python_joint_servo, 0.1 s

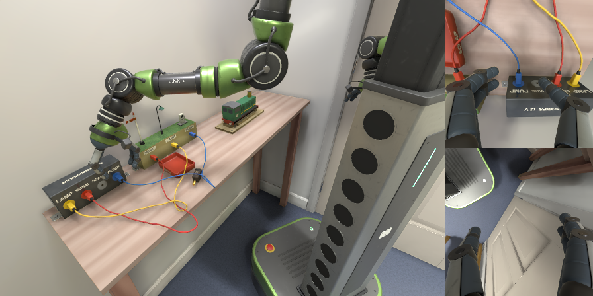R joints 4 -44 123 3 -100 18, 177 -241 84, 28 -17 -94, 89 -32 32, 126, tips 0 -75 146, 12 74 147, -12 74 147. L joints 66 2 88 -34 -61 -119, 215 660 84, 4 8 -100, -45 89 5, 66, tips 0 42 145, 12 -41 147, -12 -41 147. Torso joints 816. Base. Camera -360 559 464, 78 -30 -55, -39 -92 -5
right.servo_j([0.065, -0.761, 2.139, 0.052, -1.747, 0.310])
right.gripper.move(0.126)
right.move_thumb(0.000, -0.075, 0.146)
right.move_index(0.012, 0.074, 0.147)
right.move_middle(-0.012, 0.074, 0.147)
left.servo_j([1.156, 0.027, 1.537, -0.594, -1.065, -2.078])
left.gripper.move(0.066)
left.move_thumb(0.000, 0.042, 0.145)
left.move_index(0.012, -0.041, 0.147)
left.move_middle(-0.012, -0.041, 0.147)
torso.move(0.816)
base.move(0.000, 0.000, 0.000)

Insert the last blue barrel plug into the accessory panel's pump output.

right.servo_j([0.066, -0.762, 2.139, 0.052, -1.746, 0.309])
left.servo_j([1.178, -0.128, 1.773, -0.653, -0.974, -2.035])
left.move_thumb(0.000, 0.043, 0.145)
left.move_middle(-0.012, -0.041, 0.146)
